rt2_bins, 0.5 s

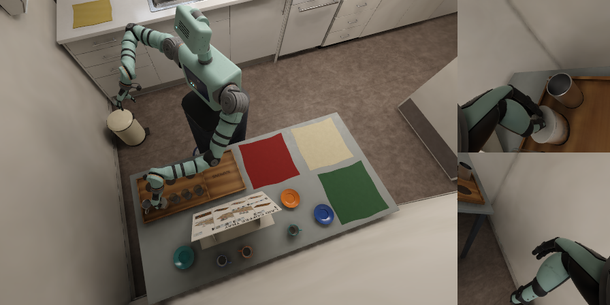R 399 -294 1061, 0 1 -100, 100 0 0, 72, tips 13 -3 105, 18 81 105, 3 82 106. L 598 255 923, 0 0 -100, -77 -64 0, 6, tips 13 -28 104, 18 -43 105, 3 -49 105. Base. Camera 431 667 2066, -25 -31 -92, -75 66 -2

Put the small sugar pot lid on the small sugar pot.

0 128 128 128 128 128 128 27 128 128 128 128 128 128 128 128 128 128 128 125 128 128 128 255 128 128 128 128 128 128 128 128 128 128 128 128
